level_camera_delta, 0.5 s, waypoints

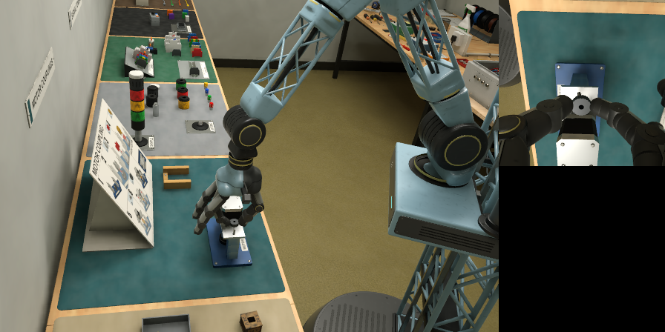R 41 777 923, 1 100 0, -99 0 -16, 19, tips 0 -23 175, 30 97 176, 0 20 177, -30 97 175. Camera 930, 6 55 83, 99 -10 0

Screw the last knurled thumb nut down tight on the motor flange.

R501508506500497499485t500508498i500497500m500488496r500497501
